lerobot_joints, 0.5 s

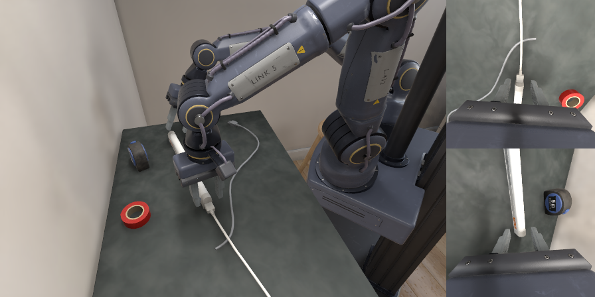R joints -52 78 -4 31 -2 59 76, 504 361 57, 20 42 -88, 39 79 47, 44. L joints 47 0 -4 106 -14 59 -71, 252 508 55, 1 0 -100, 44 90 1, 42. Torso joints 390. Camera -30 775 488, 51 -59 -62, -78 -63 -4
{"right_j1.pos": -51.6, "right_j2.pos": 78.4, "right_j3.pos": -3.9, "right_j4.pos": 30.6, "right_j5.pos": -2.3, "right_j6.pos": 59.5, "right_j7.pos": 76.4, "right_grip.pos": 40, "left_j1.pos": 47.1, "left_j2.pos": -0.4, "left_j3.pos": -3.7, "left_j4.pos": 106.2, "left_j5.pos": -14.3, "left_j6.pos": 58.6, "left_j7.pos": -71.3, "left_grip.pos": 38, "t1.pos": 390.1}

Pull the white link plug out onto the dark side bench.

{"right_j1.pos": -51.4, "right_j2.pos": 83.6, "right_j3.pos": -4.2, "right_j4.pos": 24.6, "right_j5.pos": -2.4, "right_j6.pos": 60.2, "right_j7.pos": 76.3, "right_grip.pos": 16, "left_j1.pos": 47.7, "left_j2.pos": 2.9, "left_j3.pos": -4.7, "left_j4.pos": 109.0, "left_j5.pos": -14.6, "left_j6.pos": 52.3, "left_j7.pos": -71.3, "left_grip.pos": 38, "t1.pos": 390.2}
